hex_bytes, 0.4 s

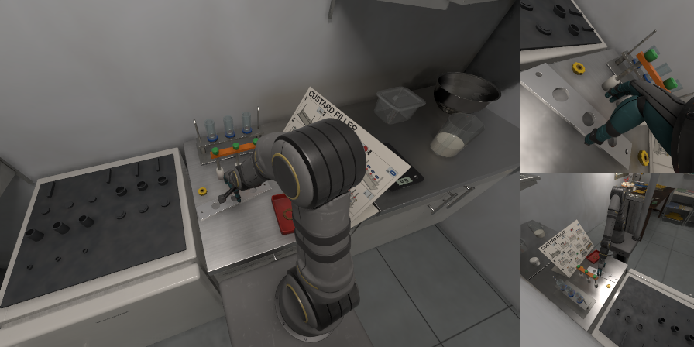R -91 632 431, 0 100 -1, -47 1 88, 73, tips 12 -4 105, 20 83 105, 6 82 106. Base. Head -19 52. Camera 690, 0 78 62, 100 0 0

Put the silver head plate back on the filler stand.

7FD7FE8C480080080017C800800800800800800800800800800800800800800
